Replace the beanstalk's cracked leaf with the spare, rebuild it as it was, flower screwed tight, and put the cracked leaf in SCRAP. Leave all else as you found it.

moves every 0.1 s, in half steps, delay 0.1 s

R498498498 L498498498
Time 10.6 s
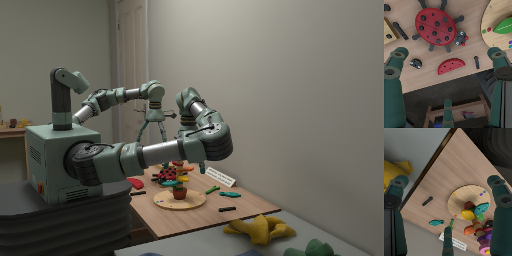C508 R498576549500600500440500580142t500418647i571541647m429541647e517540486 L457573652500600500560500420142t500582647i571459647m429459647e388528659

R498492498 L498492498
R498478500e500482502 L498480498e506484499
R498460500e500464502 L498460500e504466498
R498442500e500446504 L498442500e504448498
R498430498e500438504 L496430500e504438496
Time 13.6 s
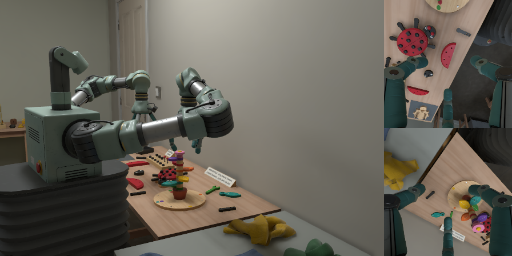C508 R498559549500600500440500580081t500447647i540523647m460523647e517524486 L443562635500600500475500403080t500553647i539477647m461477647e378512662

Rt500501500i507504501m493504501 L493500493500508500500t500499500i507496501m492496501
Ri505503500m495503500 Lt500501500
L498498498
Li503498500m497498500
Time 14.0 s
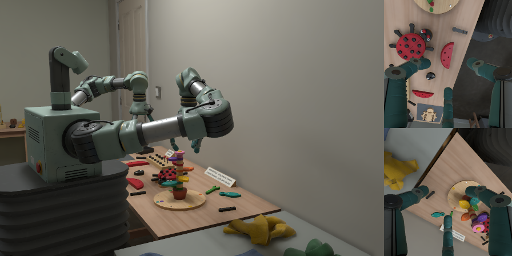C508 R498559549500600500440500580078t500452647i540523647m460523647e517524486 L441563634500600500466500406078t500548647i540477647m459477647e377512662

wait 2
R496496498 L496496498
R496494498
hold
R496496498
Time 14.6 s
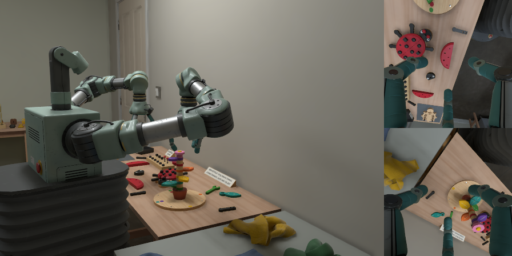C508 R498559549500600500440500580081t500452647i542524646m458524646e517523486 L441563633500600500466500406081t500548647i542476646m458476647e377512662

L498496498
hold
hold
B501503498
B502513493
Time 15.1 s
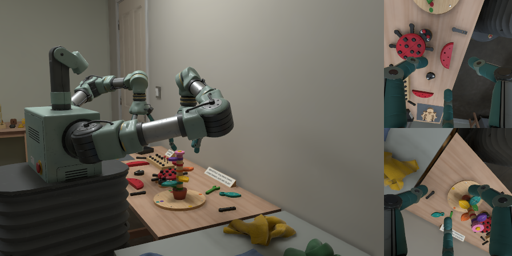C508 R498559549500600500440500580081t500452647i542524646m458524646e517523486 L441562633500600500466500406081t500548647i542476646m458476647e377512662

B505527484
B508541476
B510551470
B511559466
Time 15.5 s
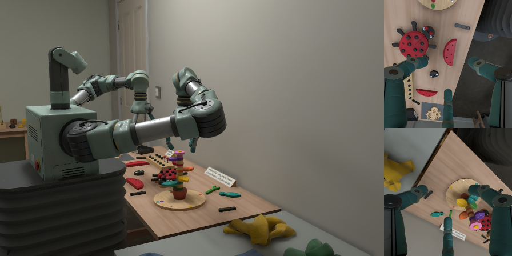C508 R492559556500600500444500583081t500452647i542524646m458524646e507523493 L441562643500600501461500408081t500548647i542476646m458476647e378512676

B513562464
B513562464
B512557466
B510549470
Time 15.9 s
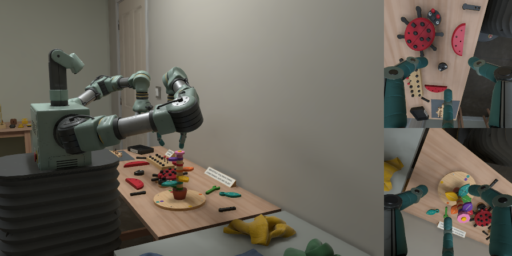C508 R483559569500600500453500588081t500452647i542524646m458524646e492523503 L441563661500600500452500413081t500548647i542476646m458476647e383512699

B508538477
B505525486
B502511494
hold
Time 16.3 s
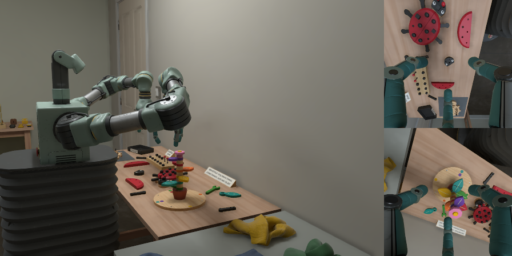C508 R480559575500600499458500591081t500452647i542524646m458524646e486523508 L442563670500600500447500415081t500548647i542476646m458476647e387512710

L499496490
hold
hold
hold
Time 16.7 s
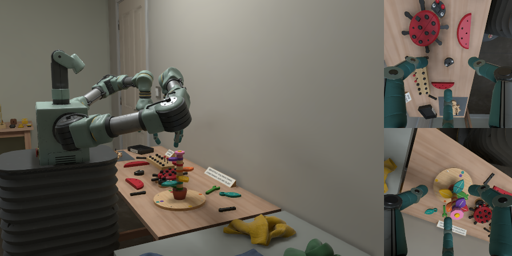C508 R481559573500600500457500590081t500452647i542524646m458524646e486523508 L443562667500600501447501415081t500548647i542476646m458476647e387512709

hold
hold
hold
hold
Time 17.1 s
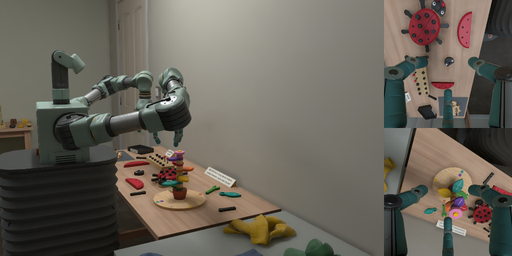C508 R480559574500600500457500590081t500452647i542524646m458524646e486523508 L443563668500600500448500415081t500548647i542476646m458476647e386512710

R503502512500514500500t500508500i493496500m507496500
R507506527500528500500t500512500i490494500m510494500
R511512542500540500500t500512500i490494500m510494500
R513514546500544500500t500501500i499499500m501499500
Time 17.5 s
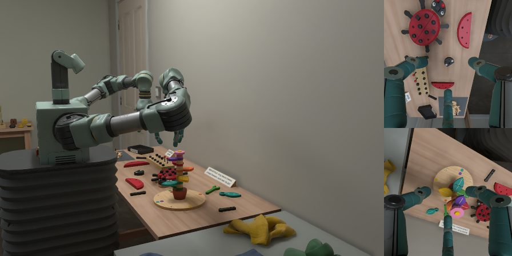C508 R481560576500600500465500594066t500460647i536521647m464521647e486524510 L443562668500600500447500415081t500548647i542476646m458476647e386512710

R515514548500546500500t500507498i491495498m509495498
R515514548500546500500t500504500i497499500m503499500
R515514548500546500500i496498500m504498500
R514514550500546500500t500504499i494497499m506497499
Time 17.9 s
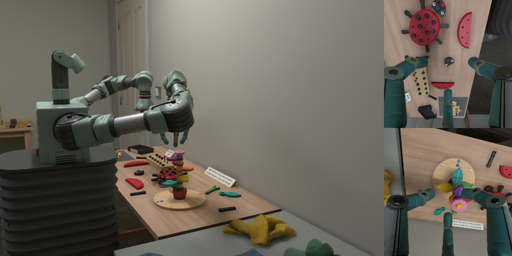C508 R484563585499600500491500600052t500466646i530517646m470517646e489527519 L443563668500600500447500415081t500548647i542476646m458476647e386512710

R514514550500546498500t500512496i485491495m515491495
R514514550500548498500t500499500i500500501m500500501
R515514548500546498500t500497502i504502502m496502502
R513512544500544500500
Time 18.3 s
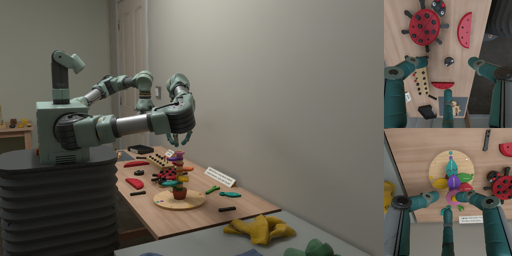C508 R486565592500600500513501599038t500472645i523513645m477513645e490528525 L443563668500600500447500415081t500548647i542476646m458476647e386512710

R509508529500532500500
R504504517t500499500
hold
hold
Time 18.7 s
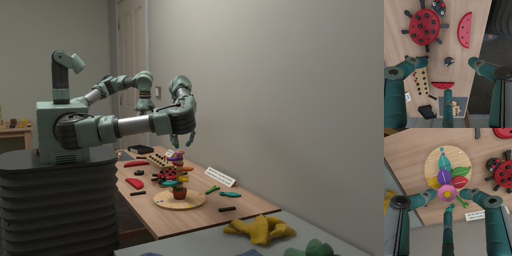C508 R488566597500600499530501595050t500467647i528516647m472516647e490530530 L443563668500600500447500415081t500548647i542476646m458476647e386512710

hold
R497504494502508500500
R495512491502516500500
R495528491500524500500
R495540493500526500500
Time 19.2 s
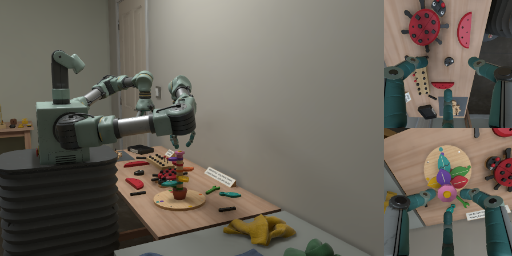C508 R488567596500600500533500594050t500467647i528516647m471516647e491531530 L442562668500600500447500415081t500548647i542476646m458476647e386512710

R496542496500526500500
R498534498500526500500
hold
R498508498
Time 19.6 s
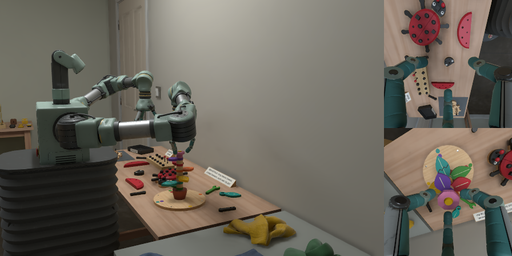C508 R488573596500600500546500589050t500467647i529516647m471516647e491537529 L443563668500600500447500415081t500548647i542476646m458476647e386512710

hold
Rt500505500i496498500m504498500
Rt500511500i495497500m505497500
Rt500506500
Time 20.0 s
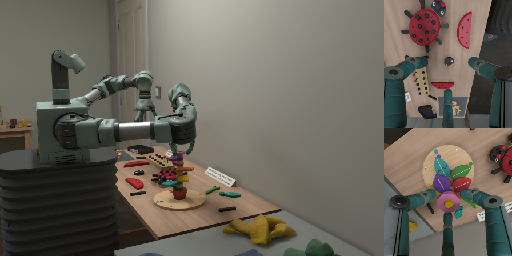C508 R488575596500600500550500587049t500467647i528516647m472516647e491538529 L443563668500600500447500415081t500548647i542476646m458476647e386512710

Rt500506500i495497500m505497500
Rt500501500i495497500m501500500
Rt500508497i491495496m509495496
Rt500514494i484491492m517490492
Rt500512495i487492493m515491493
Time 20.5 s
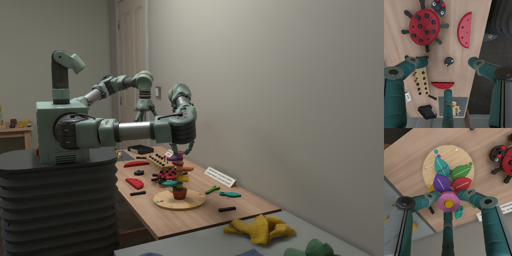C508 R488575596499600500550500587037t500475647i523513647m476514647e491538529 L443563668500600500447500415081t500548647i542476646m458476647e386512710

Ri488493495m513492495
Rt500510496
Rt500511496i487493494m513492494
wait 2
R498496500500456500500
R498496500500410500500
R498496500500370500500
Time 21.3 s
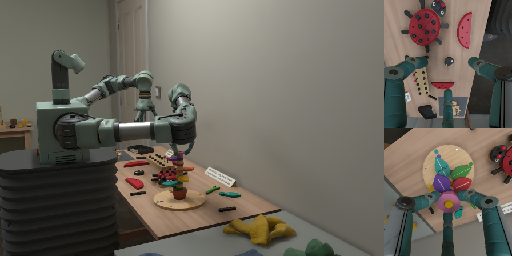C508 R488575596499600500547501588036t500476646i523513646m476513646e491538529 L443563668500600500447500415081t500548647i542476646m458476647e386512710

R498496498502354500500t500512495i488490494m516494494
R498496498502348500500t500513494i487486493m519496493
R498496500502346500500t500515494i486484492m522496492
R496496500500346500500t500511496i490488495m516498495
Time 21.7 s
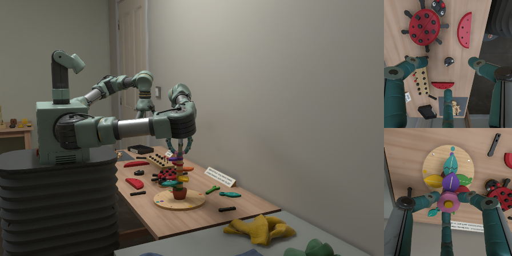C508 R488575596500600500468500595035t500476646i521515646m476511646e490531527 L443562668500600500447500415081t500548647i542476646m458476647e386512710

R494496499500346500500t500513495i487487493m517495493
R494496497500346500500t500514494i484487492m518494493
R494496497500346500500t500516493i482487490m520493491e496480498
R494496497500346500500i482487491m519493492
